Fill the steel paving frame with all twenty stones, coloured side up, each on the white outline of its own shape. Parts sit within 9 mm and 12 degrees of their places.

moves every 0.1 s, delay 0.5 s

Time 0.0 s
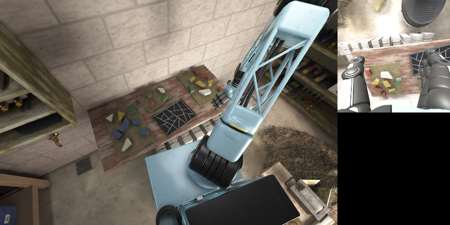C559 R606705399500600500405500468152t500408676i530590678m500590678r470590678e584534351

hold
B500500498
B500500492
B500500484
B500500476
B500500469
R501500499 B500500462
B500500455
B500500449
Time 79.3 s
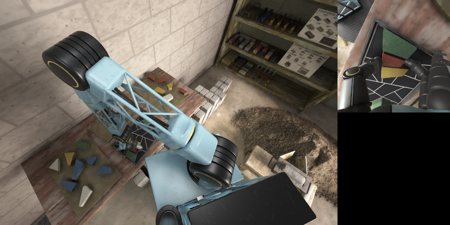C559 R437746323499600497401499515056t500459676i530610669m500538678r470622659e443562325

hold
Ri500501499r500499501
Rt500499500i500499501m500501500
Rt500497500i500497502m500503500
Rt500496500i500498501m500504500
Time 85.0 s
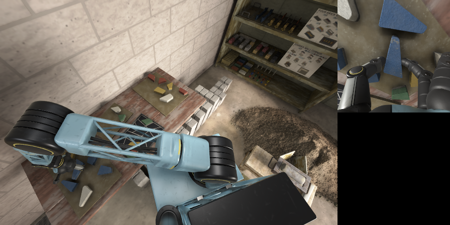C559 R349743289498600500400498509040t500467676i530622660m500530678r470624657e423584287

R500483500i500498501r500492505
R502474501500502501500r500492505
R505469502500505500500i500503498m500476491r500492505
R514473508500514500500r500492505
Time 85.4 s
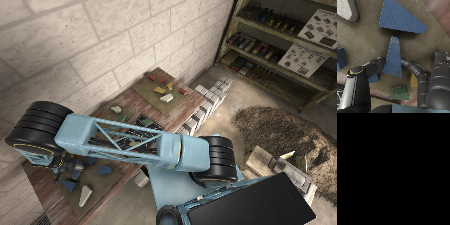C559 R349744289498600500400498509037t500468676i530613667m500528678r470616664e423584287

R525482514500524500500i500504497r500492504
R538491521500532499500
R546496526500536499500r500495502
R550499528500538500500
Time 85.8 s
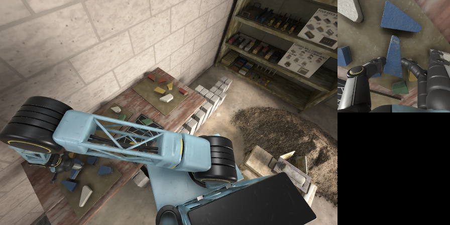C559 R350738289497600500401497510037t500468676i530604673m500528678r470607669e425579287

R550498529500538500500
R551498528500538499500
R551499528500538499500
R550499528501538499500
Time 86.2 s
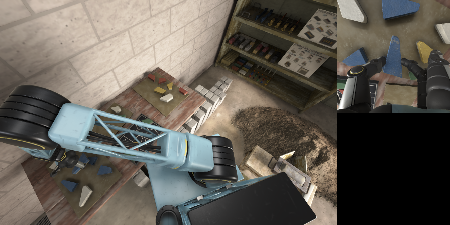C559 R362730296498600501412498548036t500468676i530603674m500528678r470598675e429568286

R550500528501538499500
R548502526500537500500
R544505524500535500500
R535507520500530499500
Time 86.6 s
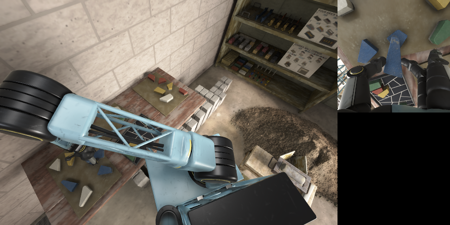C559 R384730309498600501453498588036t500468676i530602674m500528678r470596676e434560287

R525507514500523499500
R515505508500513499500
R507503504500506500500
hold
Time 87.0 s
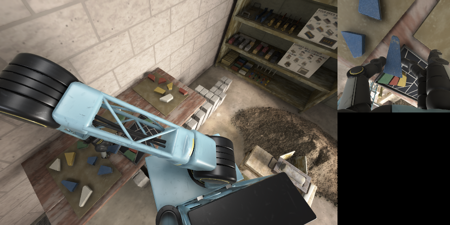C559 R405731320499600502508498600036t500468676i530602674m500528678r470596676e438555293

hold
hold
hold
R501499500
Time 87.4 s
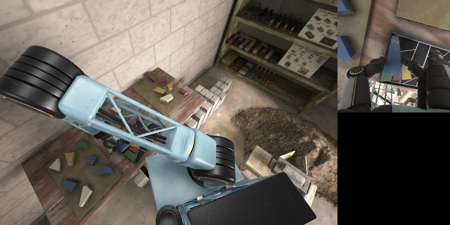C559 R414734326500600502537498593036t500468676i530602674m500528678r470596676e439555299

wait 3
Ri500504498r500510495
hold
Rr500509495
Ri500504498r500509494
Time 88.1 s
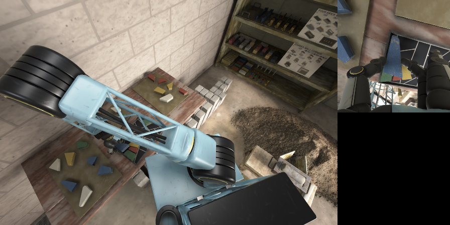C559 R414735326500600502538498593036t500468676i530602674m500528678r470596676e439556299

Ri500504497r500509494
Rr500509494
Ri500504498r500509494
Ri500504498r500509493
hold
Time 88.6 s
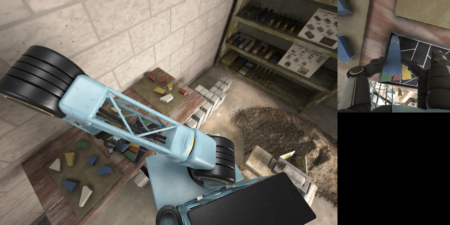C559 R414735326500600502538498593036t500468676i530605672m500528678r470606671e439556299

hold
R500500499499500499500
R500502499499500498500
R500505499499501498500
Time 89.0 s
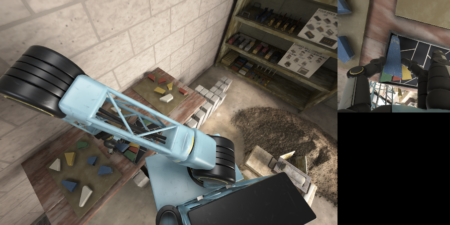C559 R414735326500600502538498593036t500468676i530607671m500528678r470617663e439556299

R500507499
R501510500498500500500
R501513501497500501500
R501514502496500501500
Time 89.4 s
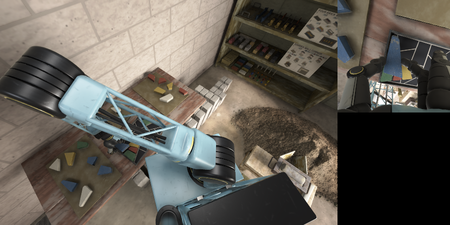C559 R414735326501600501538499593036t500468676i530608671m500528678r470622659e438556299

R500512500495500501500e500511524
R500509500496500501500
R501507501497500501500
R501504500498500501500
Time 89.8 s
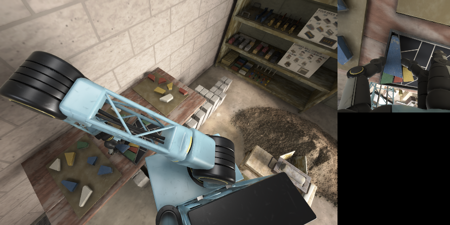C559 R414739326503600499538500592036t500468676i530608671m500528678r470622659e436560301

R501501500
hold
hold
hold
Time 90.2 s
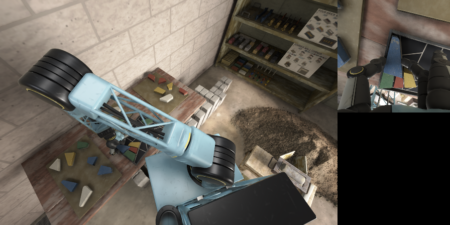C559 R414745326501600493538506592036t500468676i530608671m500528678r470622659e436564310

R501502500t500512497i500503498m500482494r500502499
Rt500504499i500501499m500494498r500501500
R500501500499500500500t500500499i500499500m500500501r500499501
Rt500500499i500499501m500501501
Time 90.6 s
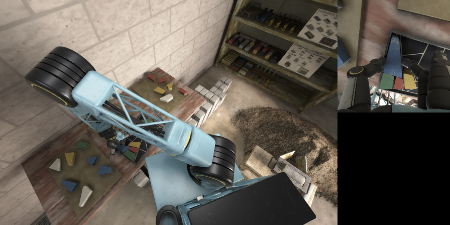C559 R414745326501600492538507592036t500468676i530608671m500528678r470622659e437565313

Rt500500499i500499501
Ri500501500m500501500
Rt500498500m500503499
Rt500497500m500504499
Rm500503500
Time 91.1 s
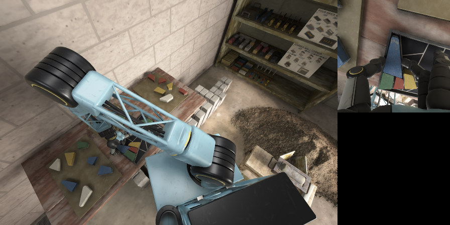C559 R414746326501600492538507592039t500466676i530608670m500529677r470623658e437565313

Ri500501499
Rt500500501i500508494m500501500r500501499
Rt500501500i500507495m500501500r500502498
Rt500501500i500515489
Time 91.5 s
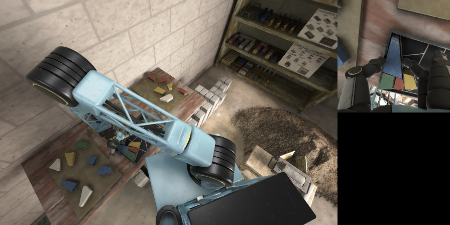C559 R414746326501600492538507592042t500465675i530607671m500531678r470622659e437566314

Ri500512491
Ri500508494r500501499
R500498500t500498500i500506495m500502500
R500490501t500495500i500506494m500506500
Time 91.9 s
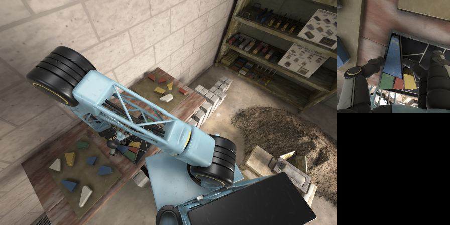C559 R414746326501600491538508592047t500463676i530606672m500533678r470622659e437566314

R501480502t500491500m500509500
R506470508500502500500t500490500i500504496m500510500
R511464517501505500500i500503497
R518470531501508500500i500503497
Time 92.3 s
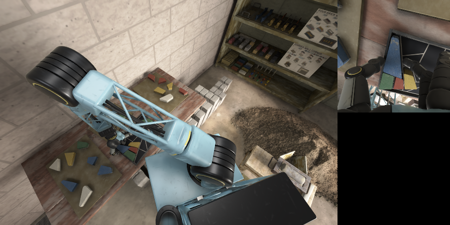C559 R414746326501600491538508592047t500463676i530618663m500534678r470624657e437566314

R526480542501509499500
R531491550501510499500i500503497
R532497553501511499500i500506495
R533500553501511499500
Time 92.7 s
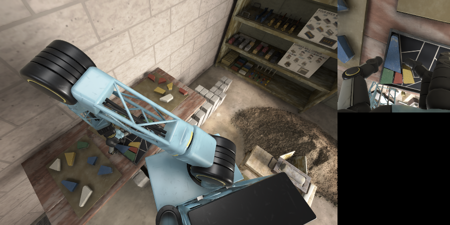C559 R415738327501600492539508592063t500456676i530620661m500542678r470624657e440559312

R533500553501511500500i500505496
R533500553502511500500i500503497
R533500553502511499500
R532500552502510499500
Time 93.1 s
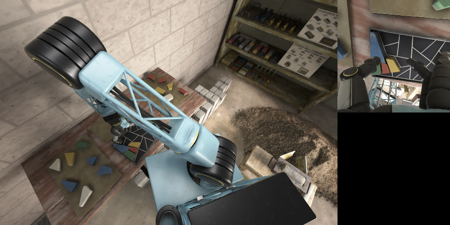C559 R425729344500600493551506586070t500452676i530618663m500546678r470624657e449551319

R532500553502510499500
R533500553501511499500
R533500554501511499500
R532500553502511499500
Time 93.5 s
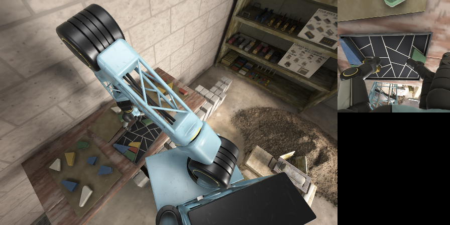C559 R439729367499600495565504576070t500452676i530623658m500546678r470624657e456552334

R532500553502511499500
R532500553502511499500
R533500552501511499500e510517522
R533500553501511499500e510518522
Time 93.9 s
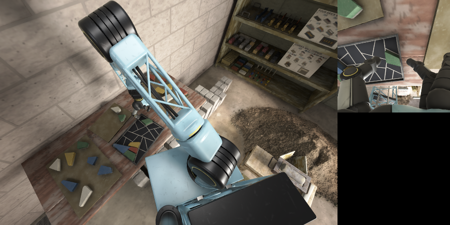C559 R451729387500600497574502567070t500452676i530625657m500546678r470624657e463555346

R532500553502510499500e510520522
R532500553502510499500
R532500552502511499500
R533501553502511499500
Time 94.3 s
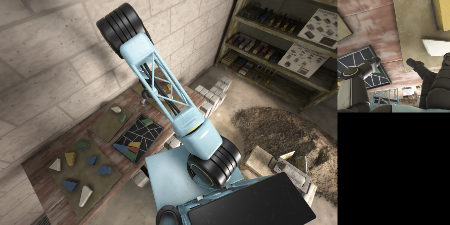C559 R467729414501600498586500551070t500452676i530625657m500546678r470624657e468560356

R532503553501511499500
R531506551501511499500
R528509546502510499500
R522511536502508499500
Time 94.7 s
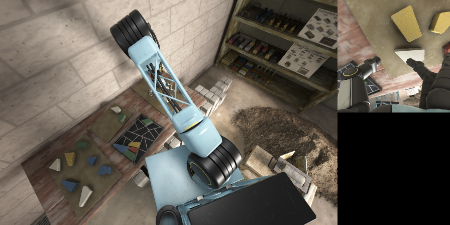C559 R481728437502600499593498537070t500452676i530625657m500546678r470624657e473569366

R516511526501506499500
R509509515501504500500
R504506507
R501502502
